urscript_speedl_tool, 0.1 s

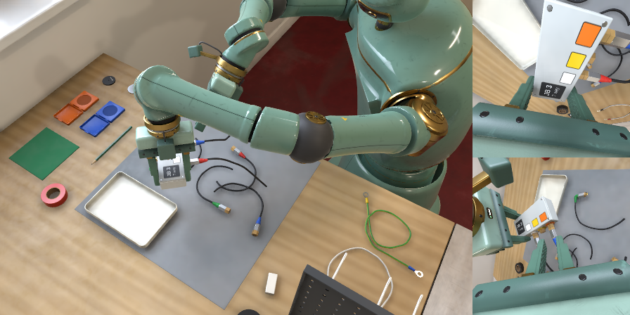R -77 697 617, -48 75 -45, -2 50 87, 18. L -136 736 500, 4 96 -28, 98 1 18, 55. Camera 885, 0 80 60, 100 0 0

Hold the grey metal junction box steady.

speedl(in_tool([-0.008, 0.006, 0.003, 0.00, 0.00, 0.00]), a=5) # right
rq_move(213) # right
speedl(in_tool([0.148, 0.020, -0.062, 0.10, -0.08, 0.41]), a=5) # left
rq_move(152) # left
